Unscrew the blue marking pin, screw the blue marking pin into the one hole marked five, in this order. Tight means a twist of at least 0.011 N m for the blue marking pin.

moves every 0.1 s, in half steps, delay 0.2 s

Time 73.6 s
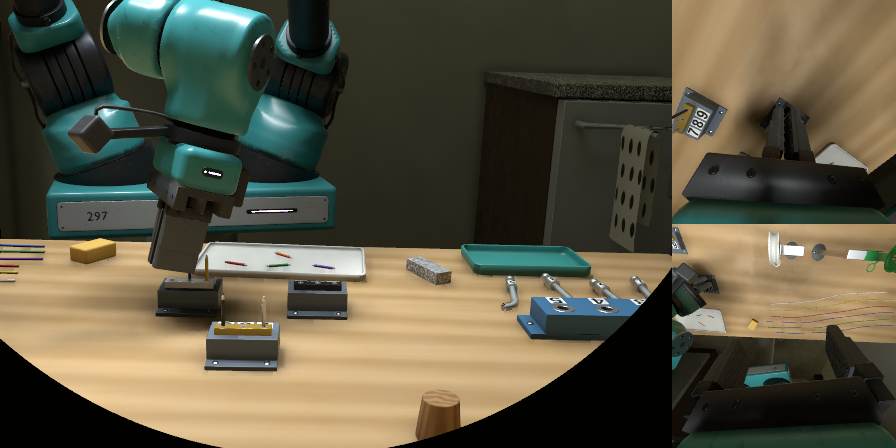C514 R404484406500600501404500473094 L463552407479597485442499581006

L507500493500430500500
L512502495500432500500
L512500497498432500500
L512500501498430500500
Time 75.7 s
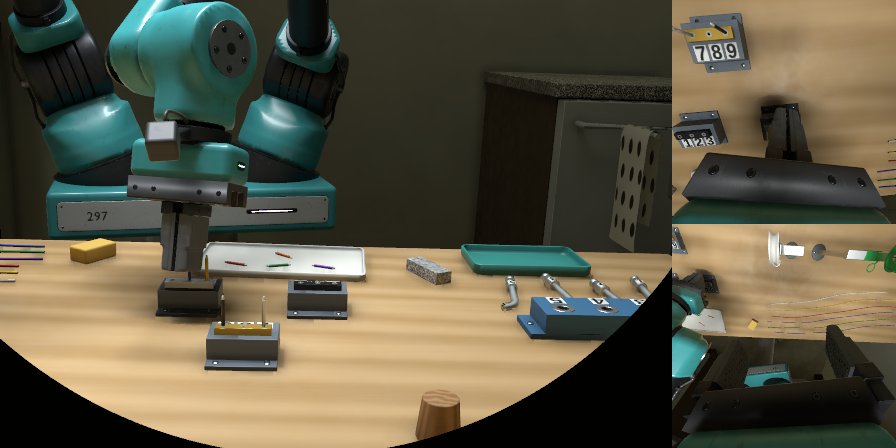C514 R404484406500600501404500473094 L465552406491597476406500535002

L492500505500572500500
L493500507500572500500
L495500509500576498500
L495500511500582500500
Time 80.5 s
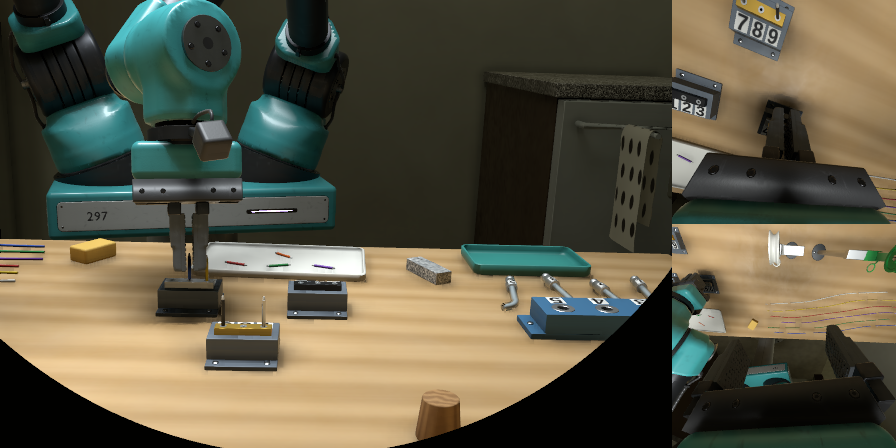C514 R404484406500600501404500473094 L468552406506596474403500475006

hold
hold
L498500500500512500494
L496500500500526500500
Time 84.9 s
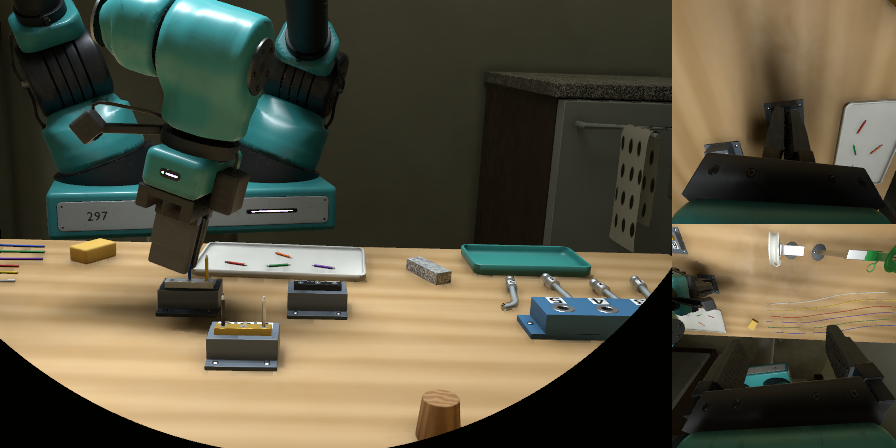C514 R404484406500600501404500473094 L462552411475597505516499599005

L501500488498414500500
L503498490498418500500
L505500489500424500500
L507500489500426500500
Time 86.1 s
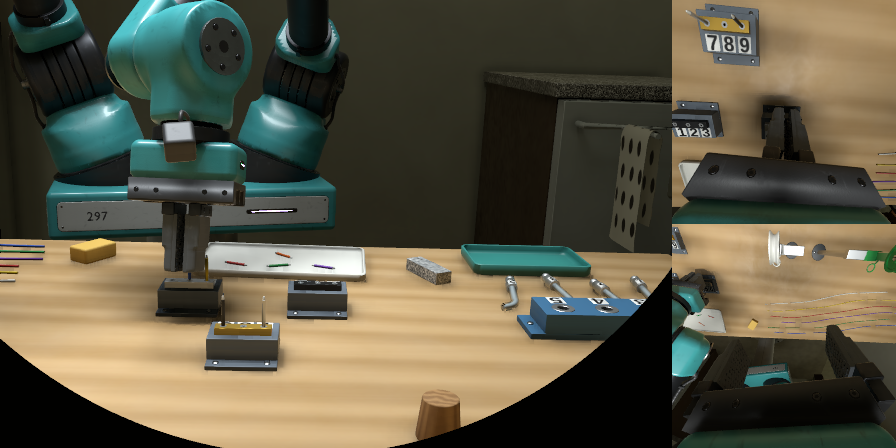C514 R404484406500600501404500473094 L467552406501597474400500494005

L504502502500470500500
L502500500500486500500
hold
hold
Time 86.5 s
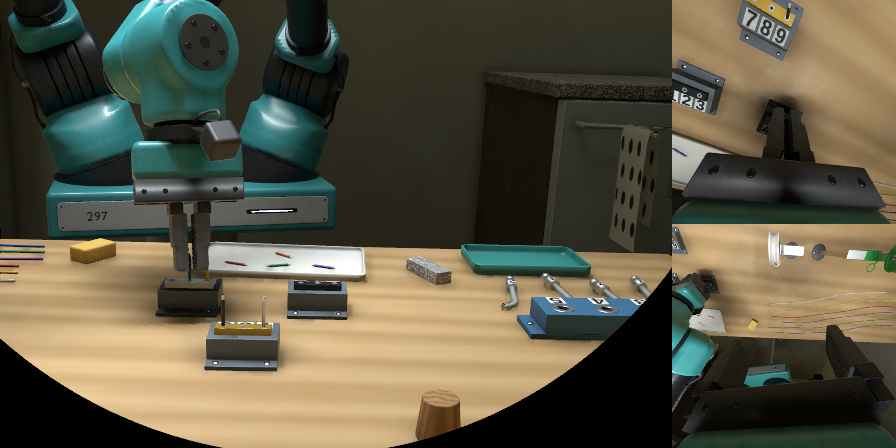C514 R404484406500600501404500473094 L468552406508597475405500470005

hold
L500500500500512500494
L498500500500528500500
L494500499500546500500
L492500499500562500500
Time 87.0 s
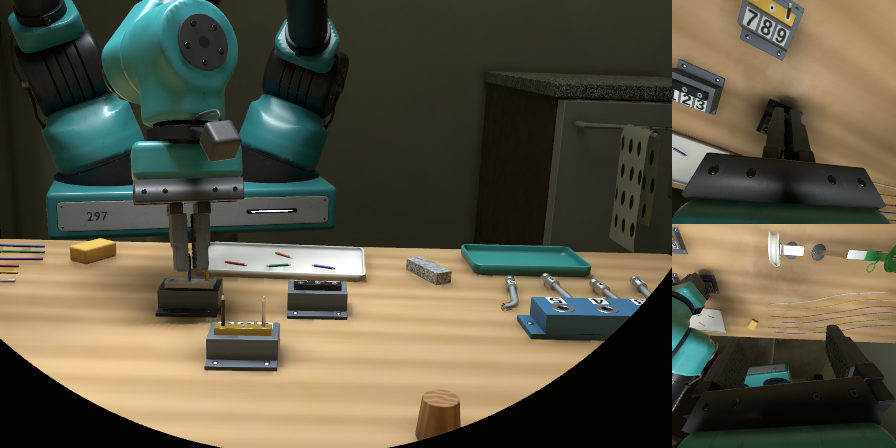C514 R404484406500600501404500473094 L468552406506597475403500476003

L492500501500570500500
L492500503500570500500
L492500503502570498500
L492500505502570498500
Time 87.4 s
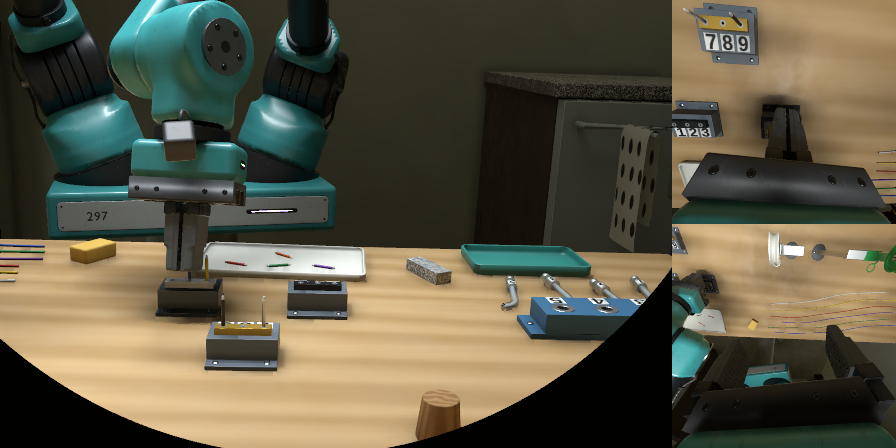C514 R404484406500600501404500473094 L466552406494596474402499522002

L494500505500570500500
L495500507500570500500
L495500507502572498500
L497500508500576498500
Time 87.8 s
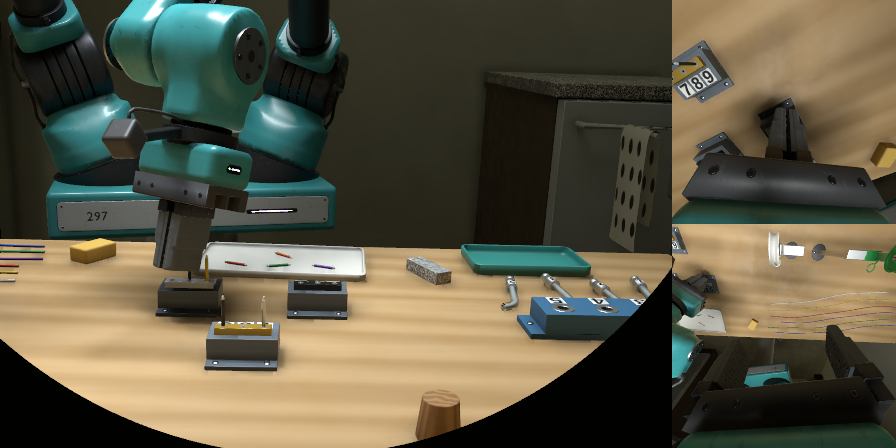C514 R404484406500600500404500473094 L464552407483596480422499563002

L497500510500582500500
L499500510500586500500
L499500510500588498500
L501500510500586498500
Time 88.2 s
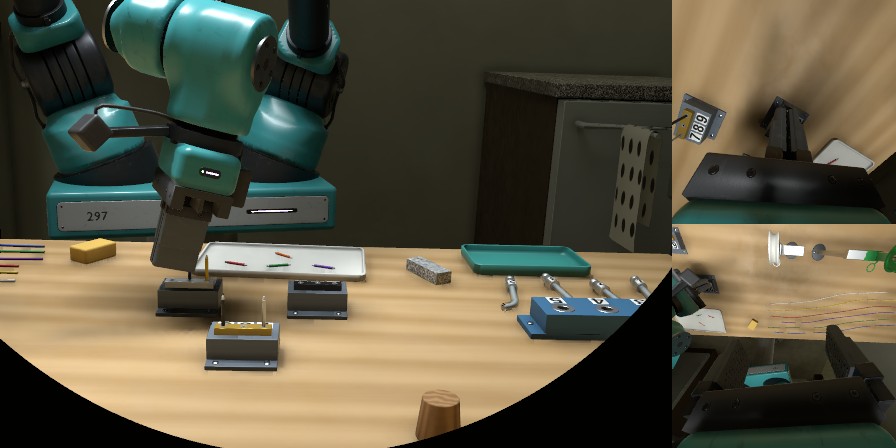C514 R404484406500600500404500473094 L463552409475596492469500595002

L503500510500588500500
L505500510500588500500
L507500509500586500500
L509500509500588500500
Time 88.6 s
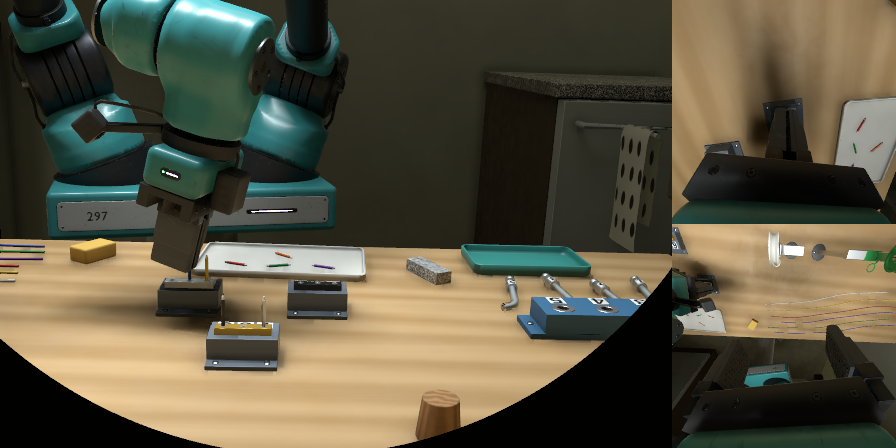C514 R404484406500600500404500473094 L463552411476597509534499594002

L509500507500586500500
L511500505500586498500
L510500503500586500500
L510500501500576500500
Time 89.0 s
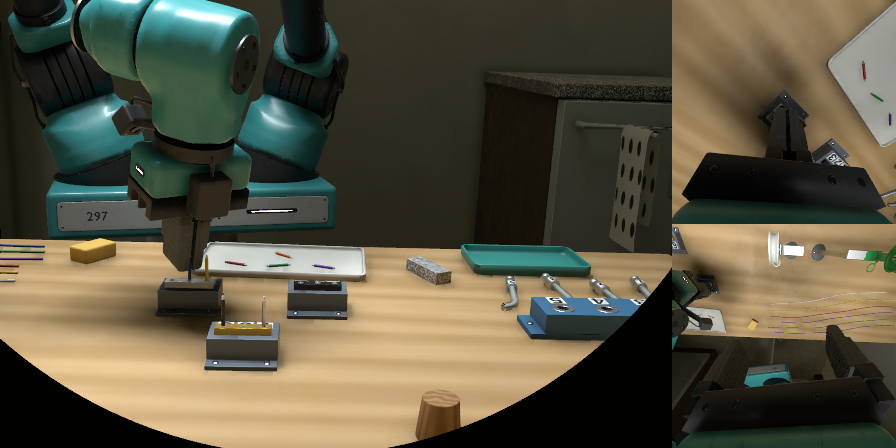C514 R404484406500600500404500473094 L465552414488597523588500547002

L508500501500554500500
L504500500500532500500
L502500500500514500500
hold
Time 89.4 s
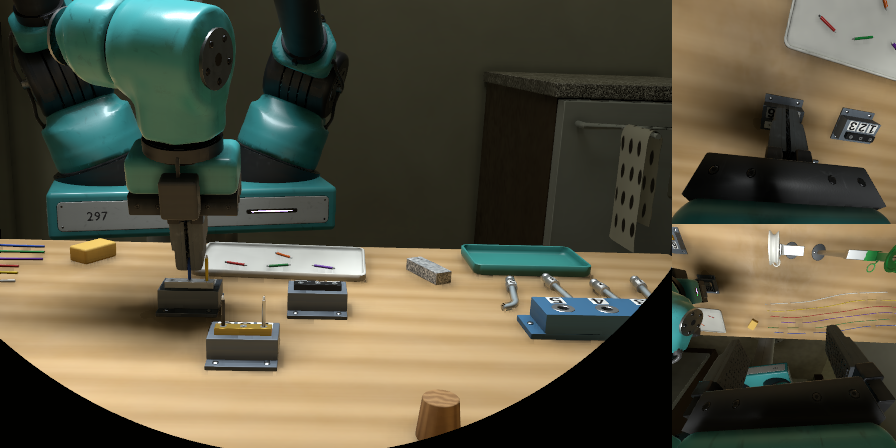C514 R404484406500600501404500473094 L467552414500597526600500499002

hold
L496500504500486500510
L495500507500470500506
L490500503500448500500
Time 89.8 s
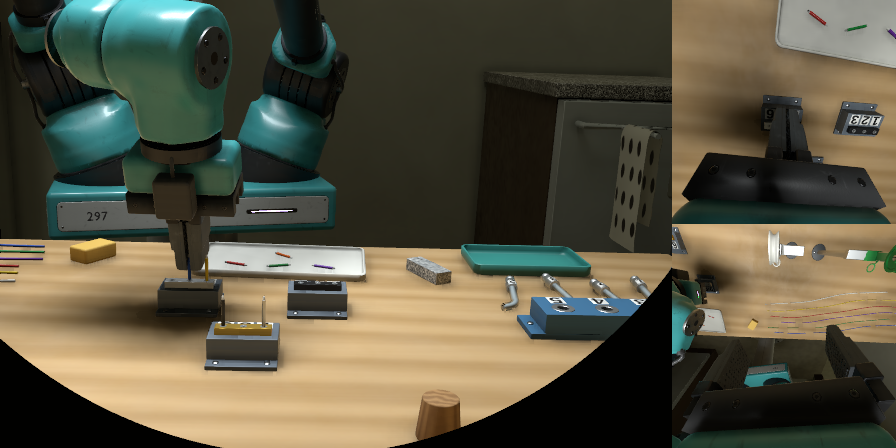C514 R404484406500600501404500473094 L467552414501597526600500497002

L488500497498426500500
L487500493498414500500
L489500491500414500500
L491500489500416500500
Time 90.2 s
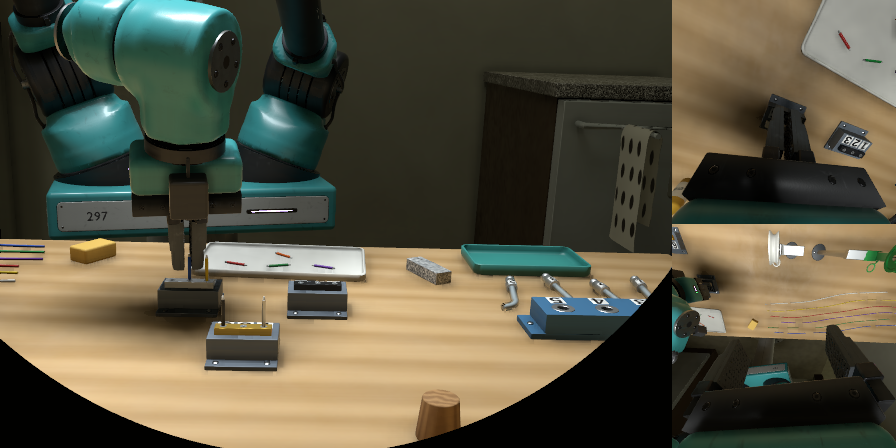C514 R404484406500600501404500473094 L465552415492597524594500533006

L495500488500416500500
L497500488500414502500
L499500486498412500500
L499500488500412500500
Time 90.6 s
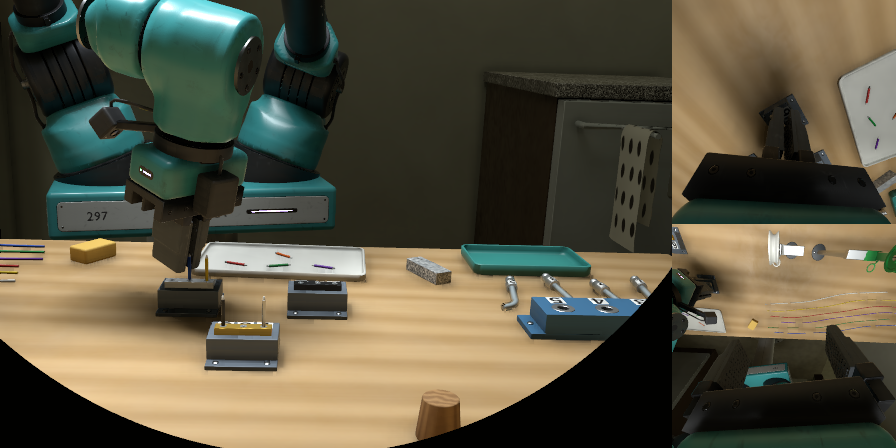C514 R404484406500600501404500473094 L463552413479597515555499583006

L499500488500414500500
L501500488498416500500
L501500488498416500500
L505498487498418500500
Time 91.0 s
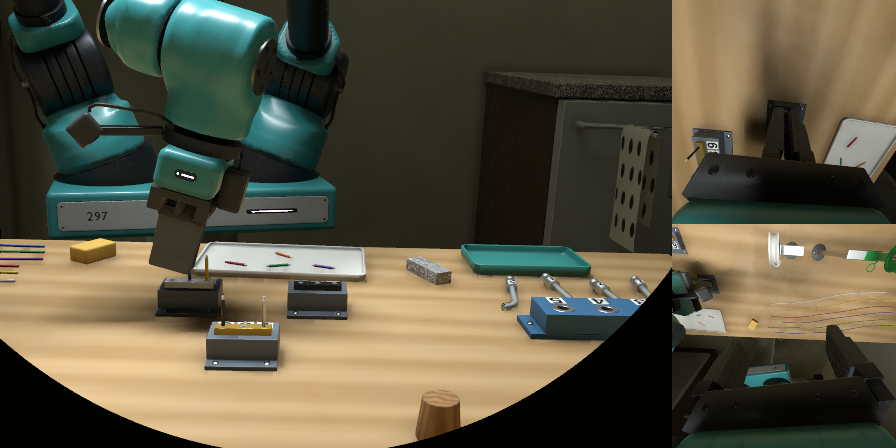C514 R404484406500600501404500473094 L462552409475597496485500599006

L505500489500424500500
L507500489500424500500
L507500491500428500500
L509500493498430500500
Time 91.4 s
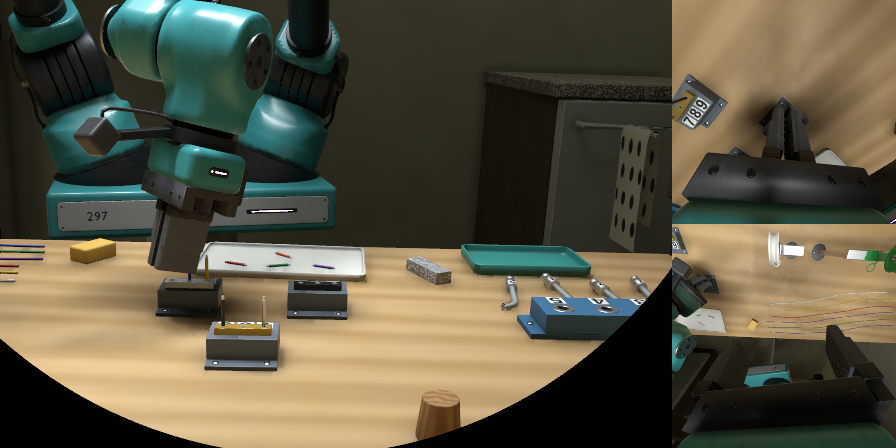C514 R404484406500600501404500473094 L463552407481597483431500572006

L510500495498430500500
L510500499498432500500
L512500501500430500500
L512500503500428500500
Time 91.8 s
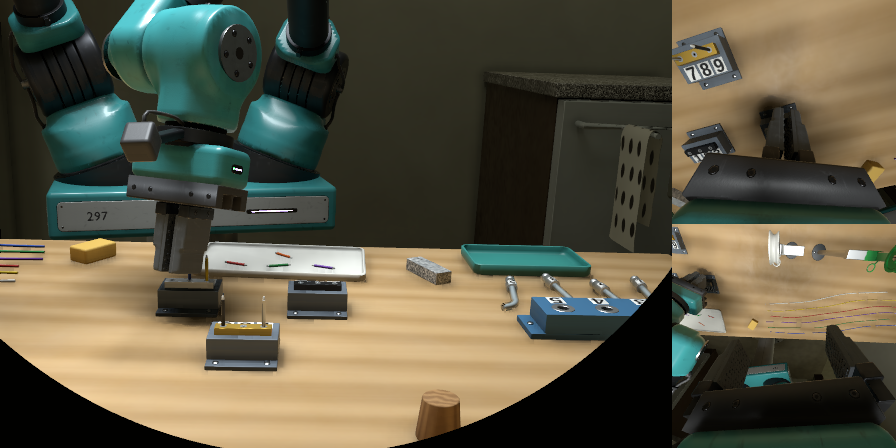C514 R404484406500600501404500473094 L465552405493597475404500528006

L508500503498436500500
L506500503498450500500
L504500504500468500500
hold
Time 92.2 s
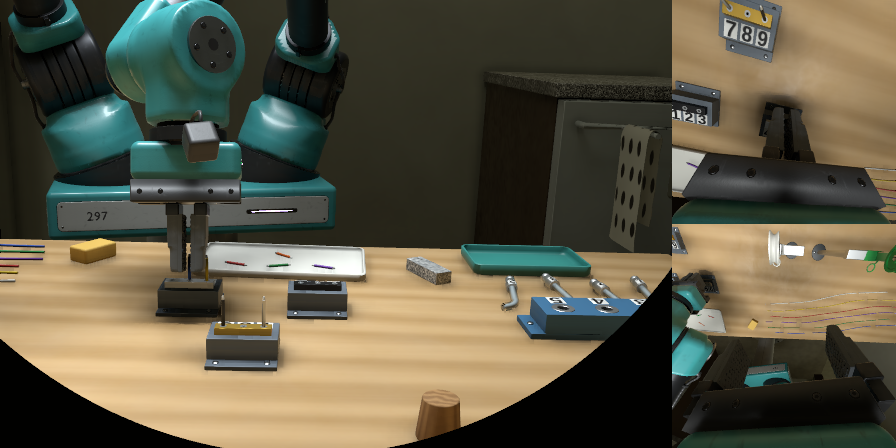C514 R404484406500600501404500473094 L467552406504597474401500483006

hold
hold
L500500500500512500494
L498500498500526500500
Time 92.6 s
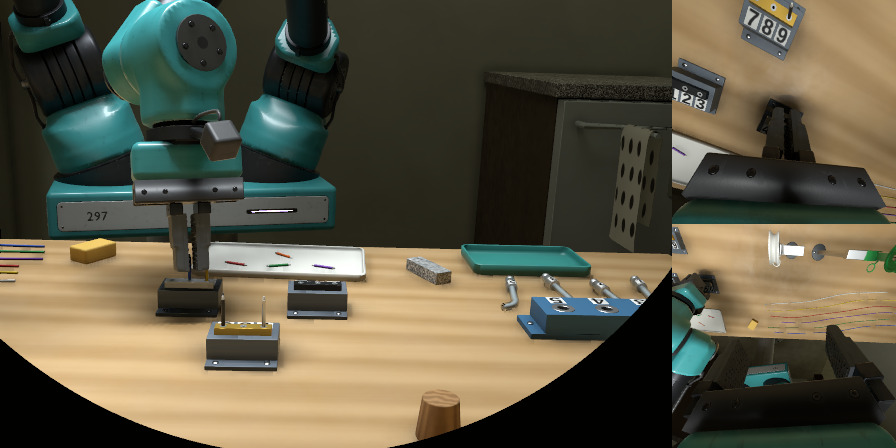C514 R404484406500600501404500473094 L468552406508597475405500470006

L494500499500546500500
L492500499500564500500
L492500499500570500500
L492500501502572500500
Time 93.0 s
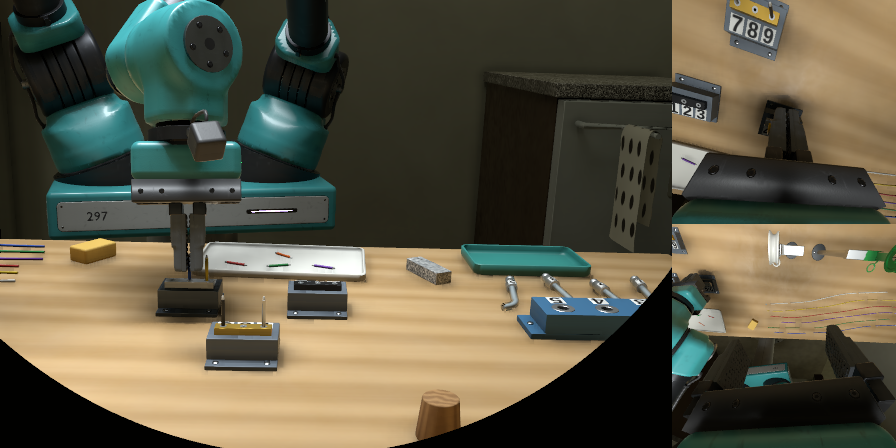C514 R404484406500600501404500473094 L467552406503597474401500489002

L492500503502570500500
L494500503500570500500
L494500505500570498500
L494500505500572498500
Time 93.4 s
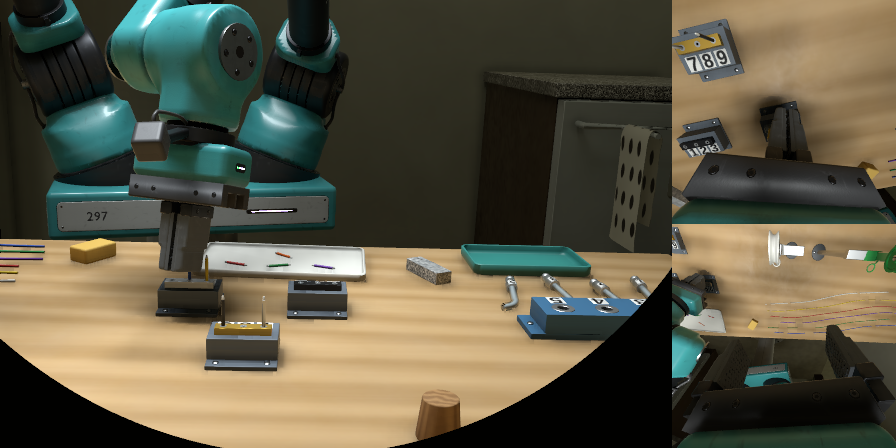C514 R404484406500600501404500473094 L465552406489597477408499540002

L497500506500574500500
L497500508500578500500
L497500508500584498500
L499500510500588498500
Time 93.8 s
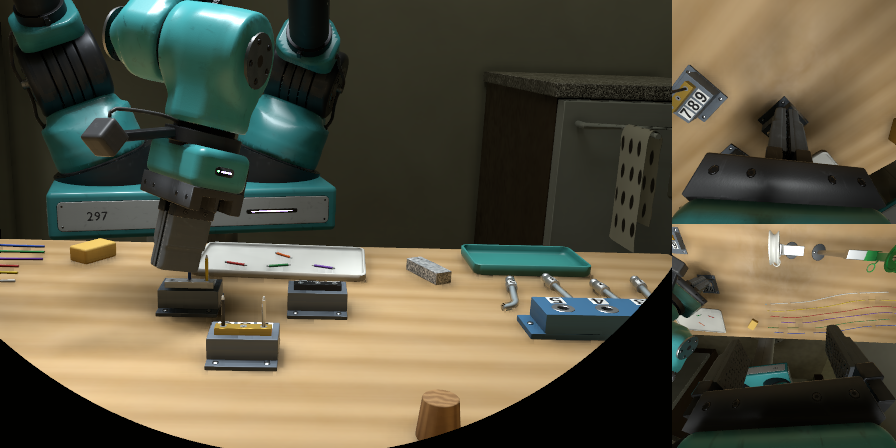C514 R404484406500600500404500473094 L463552408477596487447499585002

L501500510500588500500
L503500510500586500500
L505500510500586498500
L505500510498586500500
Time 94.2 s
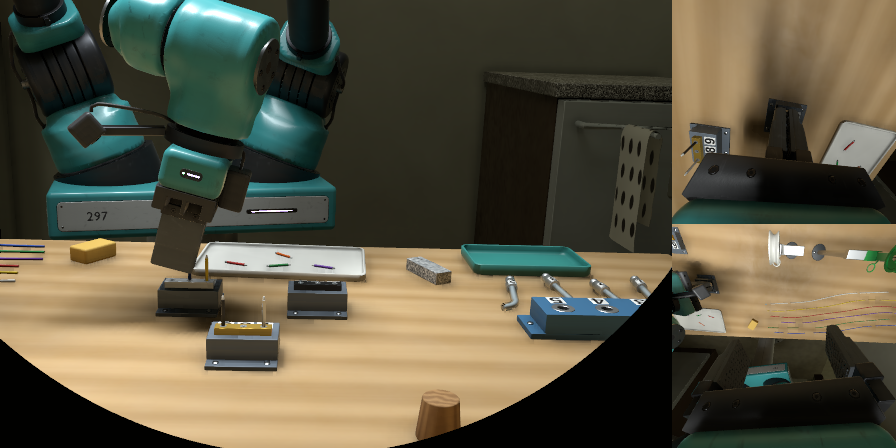C514 R404484406500600500404500473094 L463552410474596503510499599002

L507500507500588500500
L509500507500586498500
L511500505500586500500
L511500505500588500500
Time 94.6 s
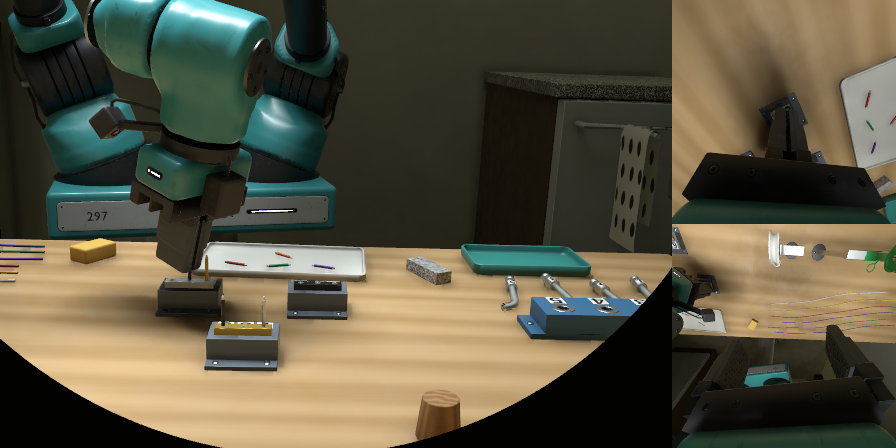C514 R404484406500600500404500473094 L464552413479596517562500578002

L512500503500586500500
L512500501500578500500
L508500499500556500500
L504500500498532498500
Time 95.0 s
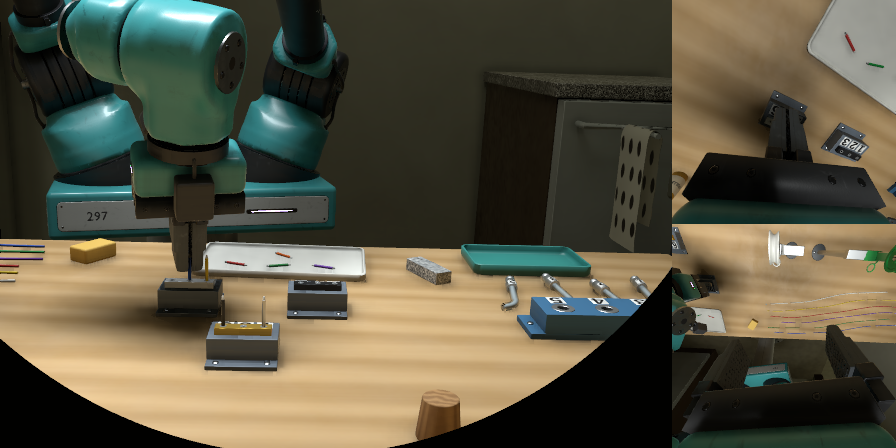C514 R404484406500600500404500473094 L466552414494596526597500525002

L502500500498514500500
L502500500500504500500
hold
hold
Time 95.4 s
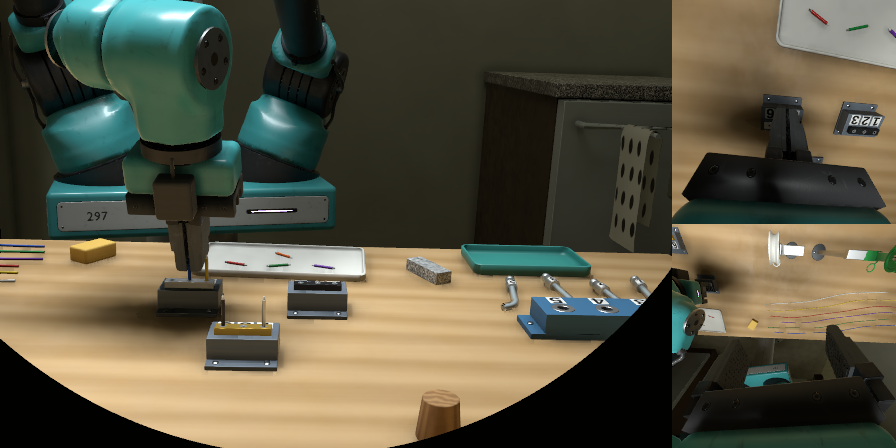C514 R404484406500600501404500473094 L467552414501597526600500496002

L498500502500486500510
L495500507500470500506
L490500505500446500500
L488502499500426500500
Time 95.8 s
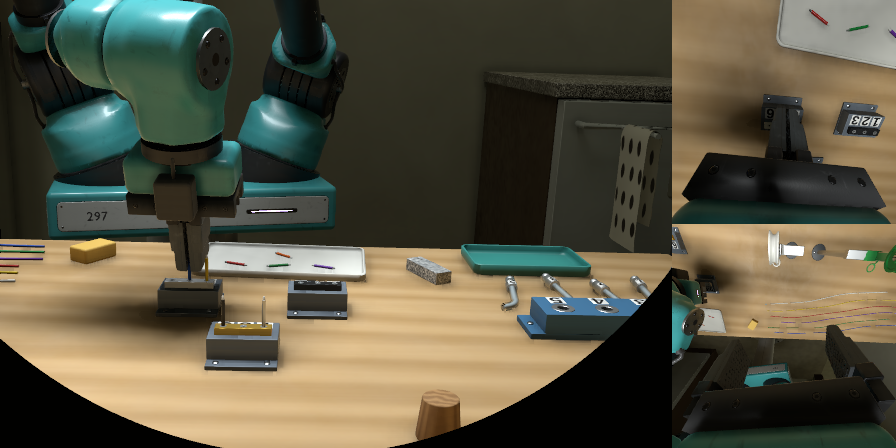C514 R404484406500600501404500473094 L467552414500597526600500500004

L487500493500416500500
L489500491500414500500
L491500489500414500500
L493500489500416500500
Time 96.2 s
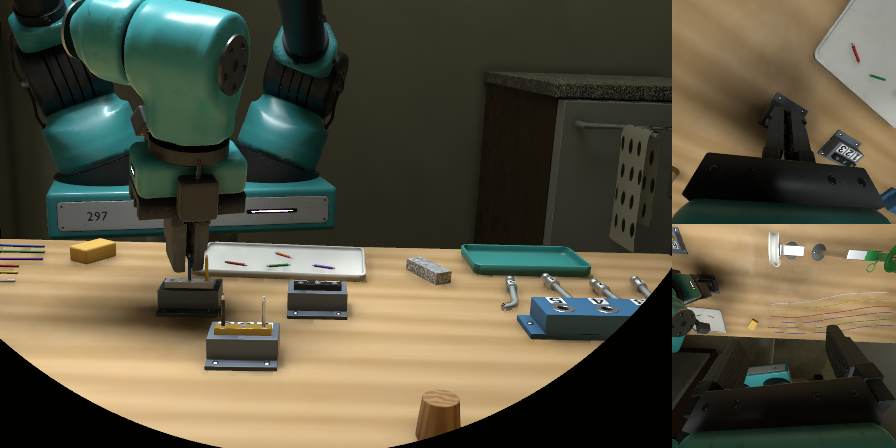C514 R404484406500600501404500473094 L464552414487597523588500548006

L495500488500414500500
L499498486498414500500
L501500488498414500500
L501500488500416500500
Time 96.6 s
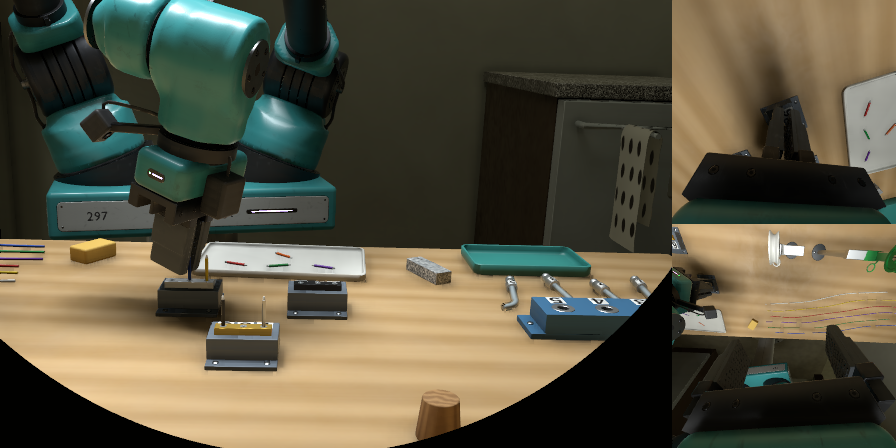C514 R404484406500600501404500473094 L462552411475597509532500595006

L501498488500416500500
L501500488500414500500
L503500488500418500500
L505500489500424500500
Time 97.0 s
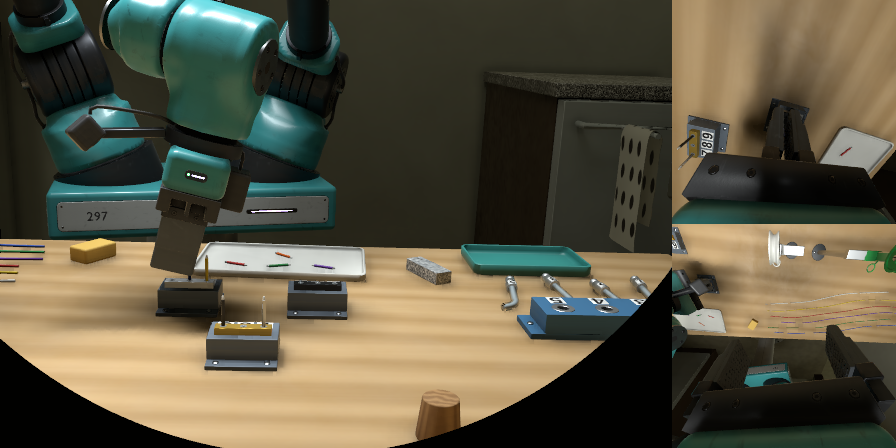C514 R404484406500600501404500473094 L463552408475597492468500595006

L507500491498428500500
L507500491498430500500
L509500493500430500500
L510500497500430500500
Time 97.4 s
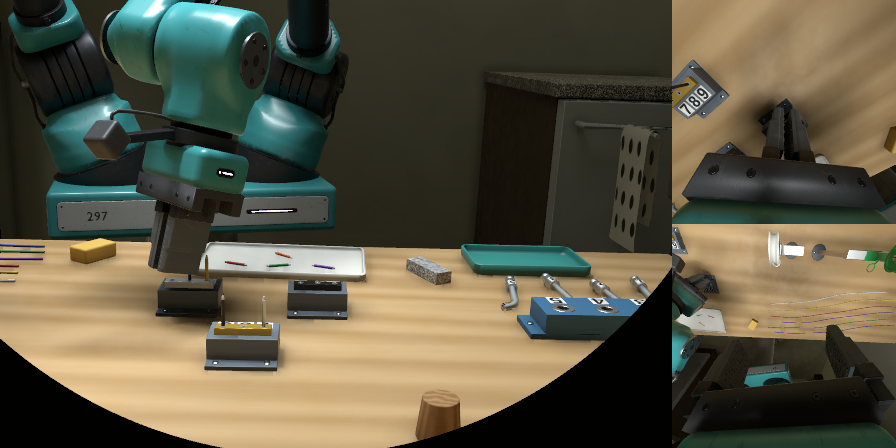C514 R404484406500600501404500473094 L464552406484597480422500562006

L512500497500430500500
L512500501500430500500
L510500503498428500500
L508500503498436500500
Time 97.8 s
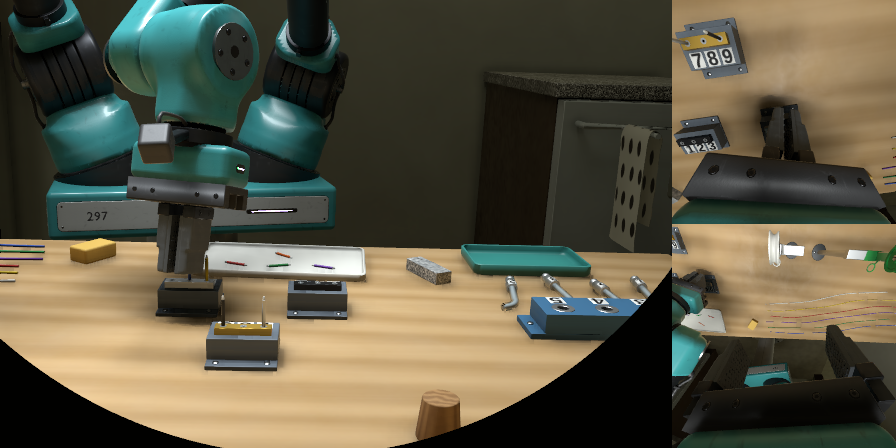C514 R404484406500600501404500473094 L466552405494597475402499521006

L506500503500452500500
L504500504500470500500
L502500502500486500500
hold
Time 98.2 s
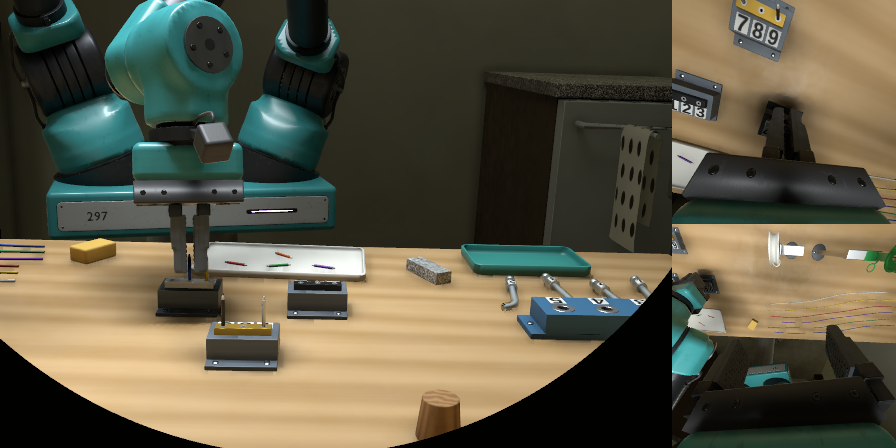C514 R404484406500600501404500473094 L468552406506597475403500475006

hold
L498500498500512500494
L496500498500528500500
L494500499500548500500
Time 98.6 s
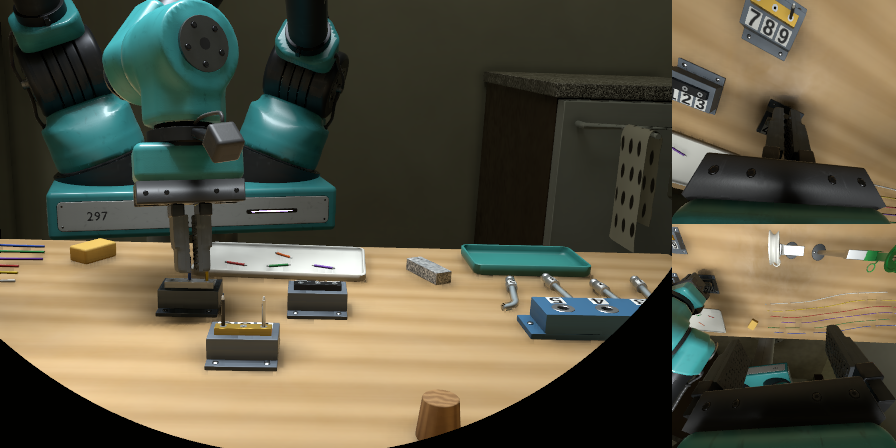C514 R404484406500600501404500473094 L468552406507597475405500470006

L490500499500564500500
L490500501500570500500
L490500501502572500500
L490500503502570500500
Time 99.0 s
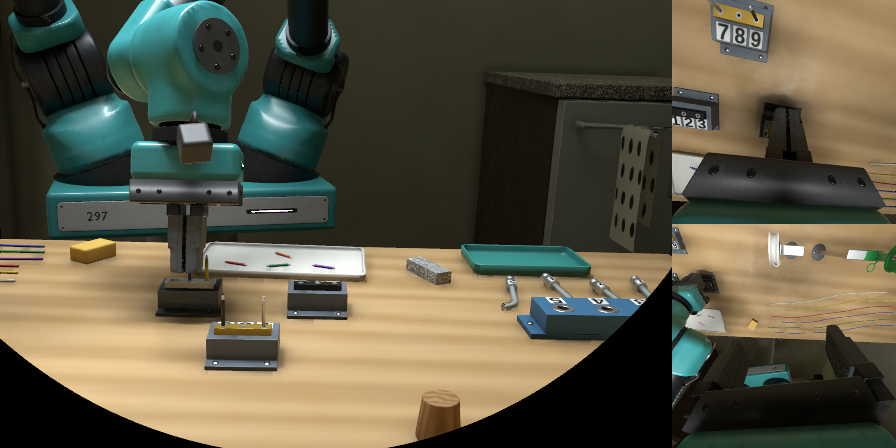C514 R404484406500600501404500473094 L466552406497597474400499509002

L492500505500570500500
L492500505500568500500
L493500507500570498500
L495500507500572498500
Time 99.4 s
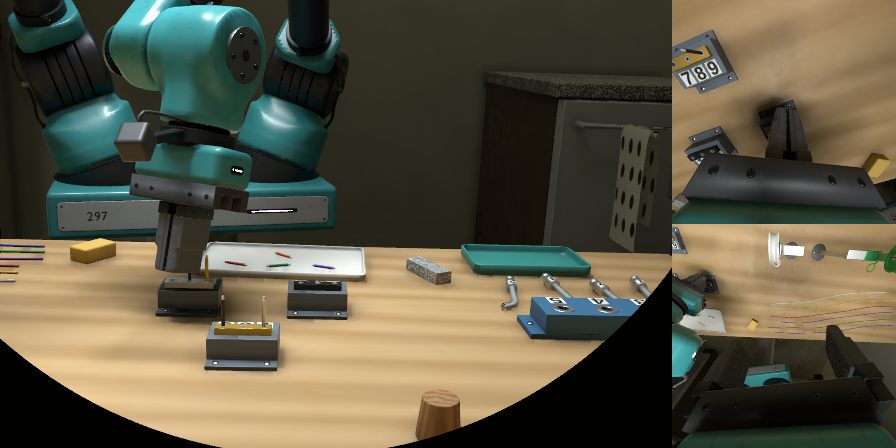C514 R404484406500600501404500473094 L464552406486597478415499553002

L495500509500576500500
L497500508500582500500
L497500510500584498500
L499500510500586498500
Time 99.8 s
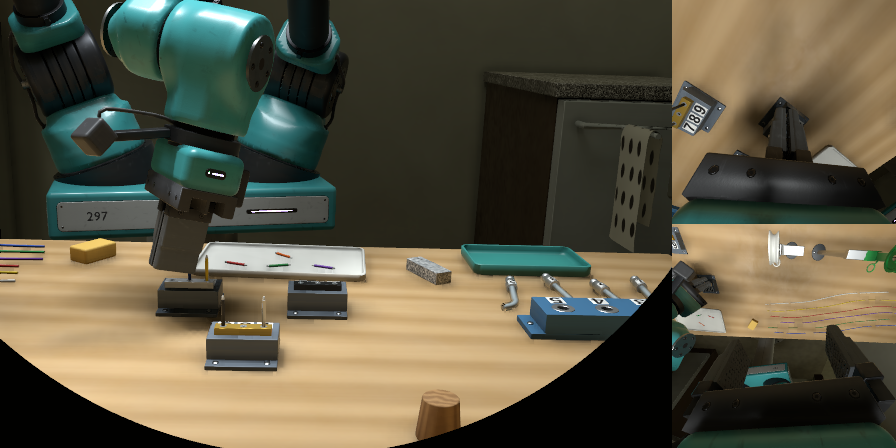C514 R404484406500600500404500473094 L463552408476597490462499592002

L501500510500586500500
L503500510500588500500
L505500510500588500500
L507500509500588500500
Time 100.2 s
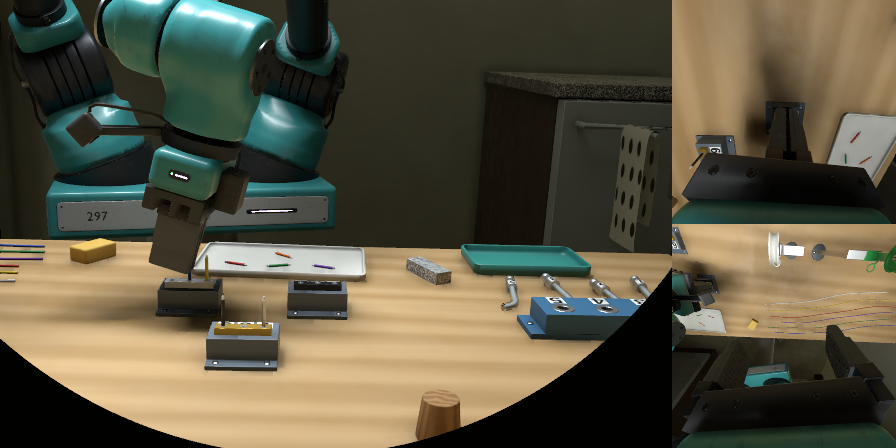C514 R404484406500600500404500473094 L462552411474597505517499599002

L509500507498586500500
L509500505498586500500
L510500503500588498500
L510500503500588498500
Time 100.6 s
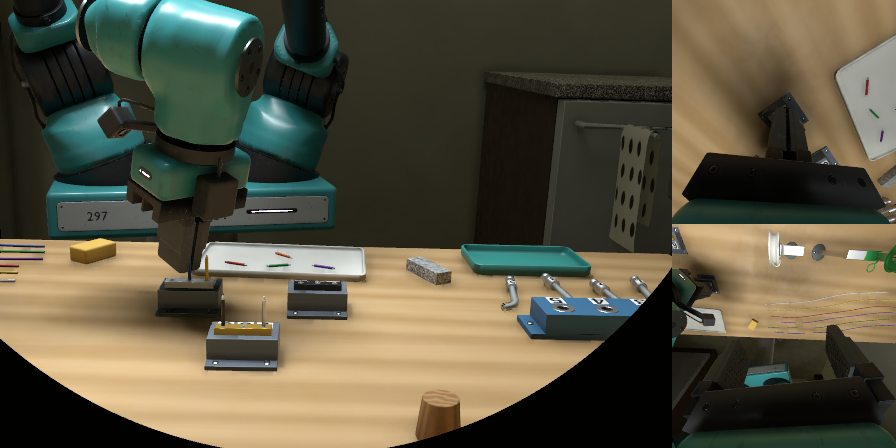C514 R404484406500600500404500473094 L464552413482596520574500567002

L510500501498580500500
L508500499498558500500
L504500498500532500500
L500500498500514500500
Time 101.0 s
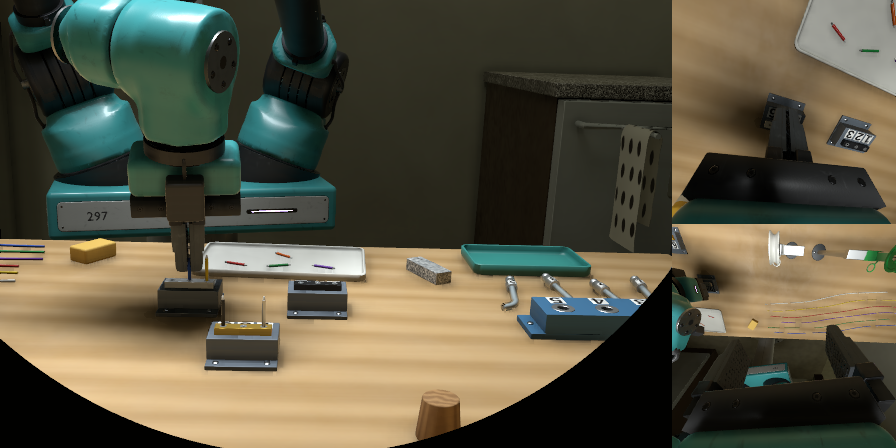C514 R404484406500600501404500473094 L466552414499597526600500505002

hold
hold
L496500502498486500510
L494500505498470500506
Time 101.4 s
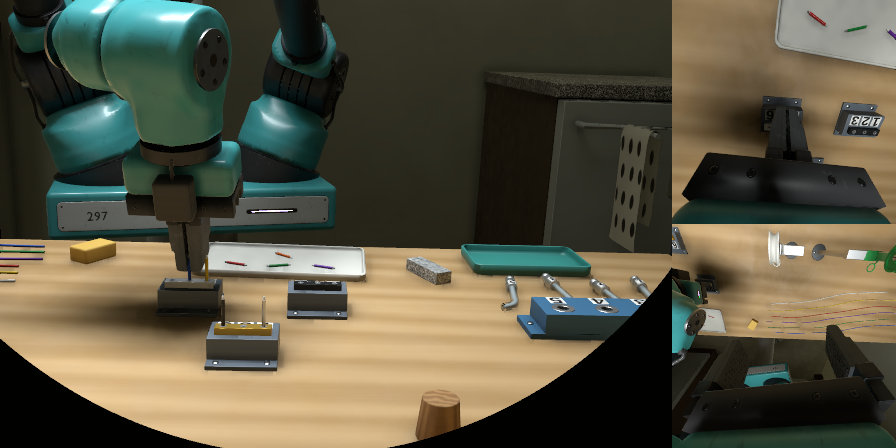C514 R404484406500600501404500473094 L467552414502596526600499495002

L490500503498446500500
L488500497498426500500
L487500493500418500500
L489500489500414500500
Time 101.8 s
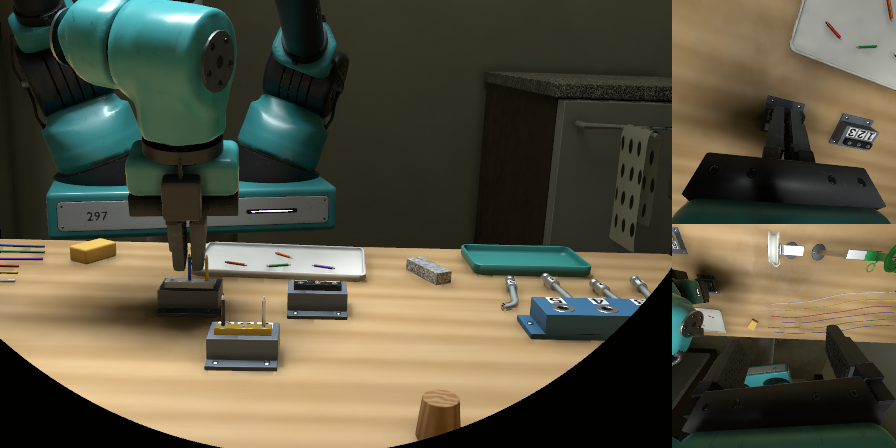C514 R404484406500600501404500473094 L465552415494597525597500525005

L491498487500412500500
L495498488498414500500
L497500488498416500500
L499500486500416502500
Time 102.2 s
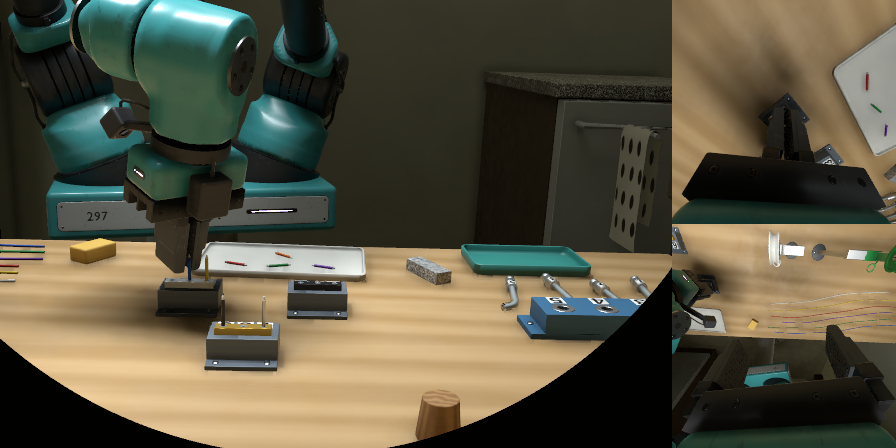C514 R404484406500600501404500473094 L463552413480597516561499579006

L499500486500416502500
L501498488498412500500
L501498488498412500500
L501500488500416500500
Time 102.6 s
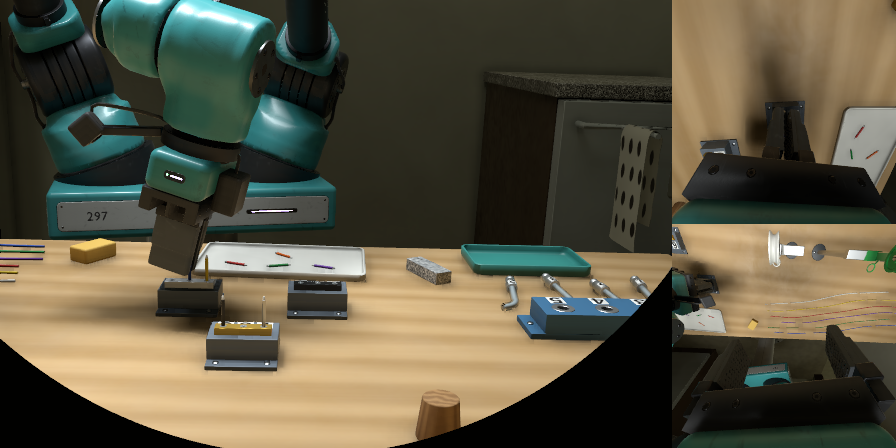C514 R404484406500600501404500473094 L462552410474597501500499600006

L503500488500422500500
L505500489500424500500
L507500491500426500500
L507500491498428500500
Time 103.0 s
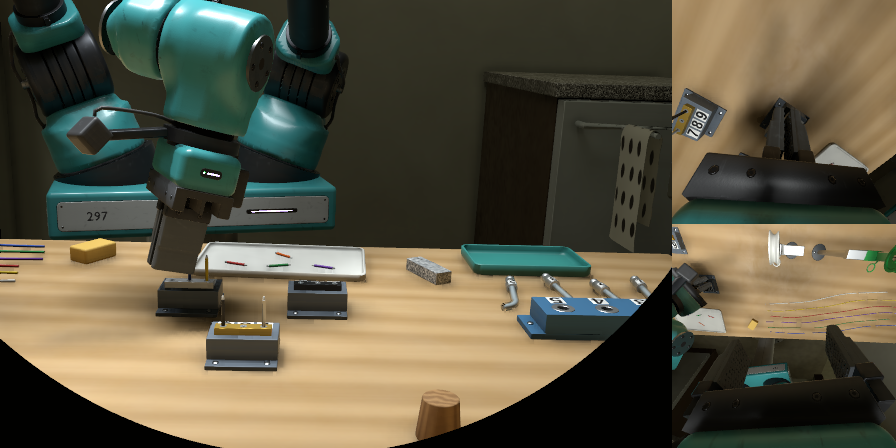C514 R404484406500600501404500473094 L463552407478597487448500585005

L509500493498430500500
L512500495500430500500
L512500497500432500500
L510500501498430500500
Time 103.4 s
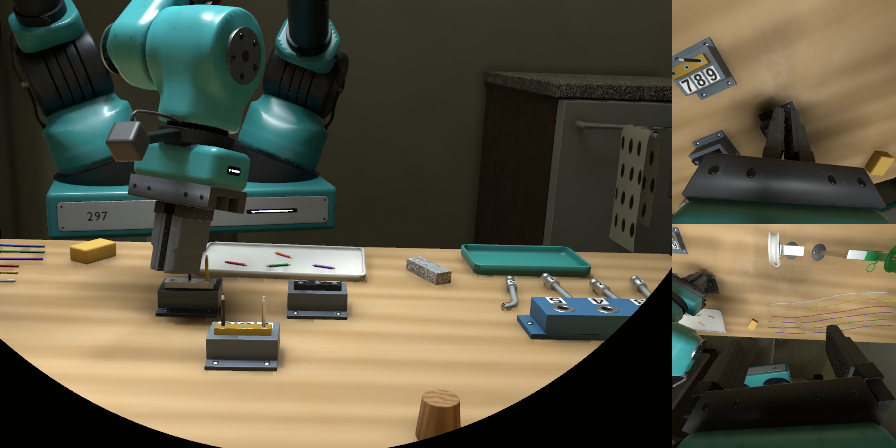C514 R404484406500600501404500473094 L465552406488597477411500545005

L510500503498428500500
L509500505500434500500
L506502503500450500500
L504500502500468500500
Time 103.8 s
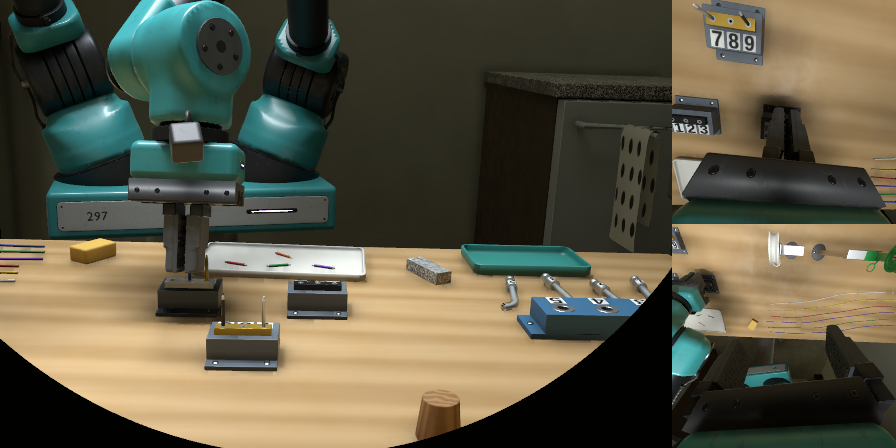C514 R404484406500600501404500473094 L467552406503597474401500489005

L502500502500486500500
hold
hold
L500500498500512500494
